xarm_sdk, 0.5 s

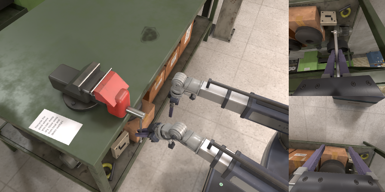R 614 -163 655, 0 0 -100, 0 100 0, 80. L 695 93 734, 74 1 -67, 0 100 2, 11. Camera 443 542 1697, 27 -54 -80, -89 -46 1
right.set_servo_cartesian([614.2, -163.5, 655.0, -180.0, 0.0, 180.0])
right.set_gripper_position(850)
left.set_servo_cartesian([695.2, 92.7, 733.9, 178.1, 48.0, 178.6])
left.set_gripper_position(117)

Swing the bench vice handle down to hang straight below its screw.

right.set_servo_cartesian([614.6, -163.7, 654.3, -180.0, -0.1, 180.0])
left.set_servo_cartesian([695.3, 87.4, 733.1, 180.3, 47.7, 180.1])
left.set_gripper_position(318)
